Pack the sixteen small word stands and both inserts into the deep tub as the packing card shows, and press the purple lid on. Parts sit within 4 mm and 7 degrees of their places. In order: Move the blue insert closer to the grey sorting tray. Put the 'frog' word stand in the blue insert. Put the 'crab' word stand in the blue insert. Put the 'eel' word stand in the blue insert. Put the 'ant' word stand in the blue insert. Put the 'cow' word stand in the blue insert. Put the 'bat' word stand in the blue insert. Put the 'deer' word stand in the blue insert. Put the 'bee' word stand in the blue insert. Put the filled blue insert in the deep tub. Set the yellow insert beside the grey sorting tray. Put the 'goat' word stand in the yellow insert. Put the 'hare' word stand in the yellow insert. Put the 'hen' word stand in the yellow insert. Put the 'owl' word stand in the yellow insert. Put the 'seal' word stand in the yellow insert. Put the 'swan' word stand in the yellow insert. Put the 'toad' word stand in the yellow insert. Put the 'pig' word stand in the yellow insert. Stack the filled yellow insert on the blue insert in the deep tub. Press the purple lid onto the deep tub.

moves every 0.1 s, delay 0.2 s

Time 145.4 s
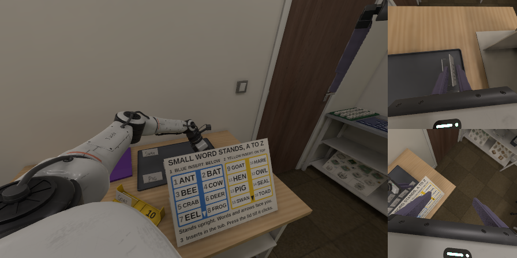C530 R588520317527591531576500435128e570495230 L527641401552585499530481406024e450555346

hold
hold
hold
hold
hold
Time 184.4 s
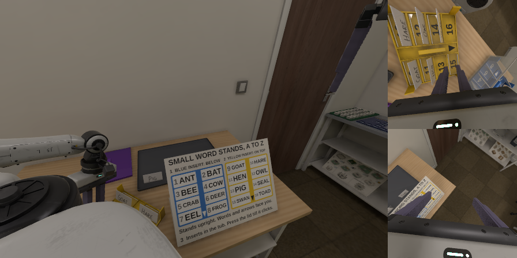C530 R588520317527591531576500435128e570495230 L416627321488594468463466414024e381539284

L540502538502488493500e512510533
L540502537502487493500e514509532
L540503537502487493500
L540503537501488492500
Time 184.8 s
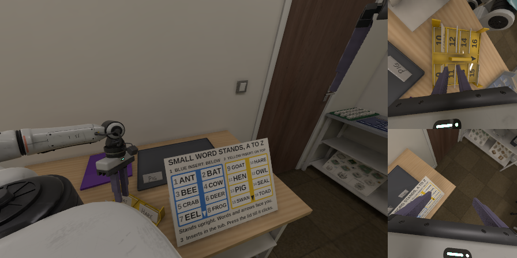C530 R588520317527591531576500435128e570495230 L436627340506595470478472406024e387545303

L540502538501488492500
L539502537500488492500
L539502537500488492500
L540502538500488492500
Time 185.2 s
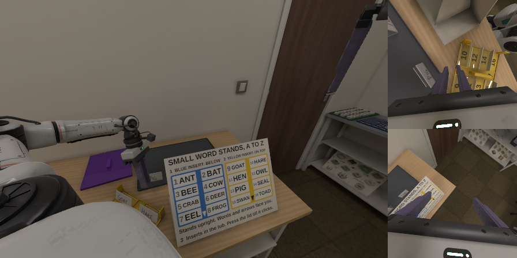C530 R588520317527591531576500435128e570495230 L452628355521594472491474404024e393546313

L540503537499488492500
L539503537498488492500
L539502537498488492500
L539501537498489492500
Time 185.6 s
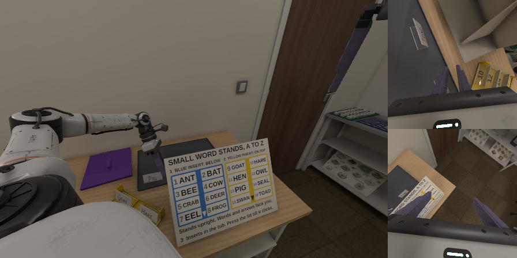C530 R588520317527591531576500435128e570495230 L472629373538589475507471405024e408545329

L538501537498489492500e536501524
L536502535497489493500e538502519
L528501527498492494500
L518501517499495496500
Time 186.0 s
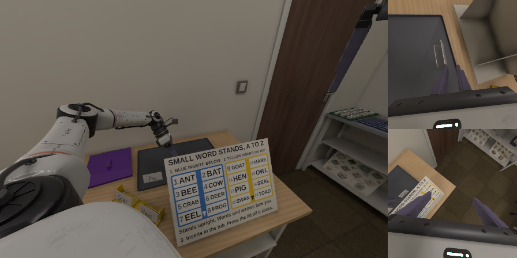C530 R588520317527591531576500435128e570495230 L489629390552583479520464409024e425546340

L508500508500497498500
hold
L499501500
hold
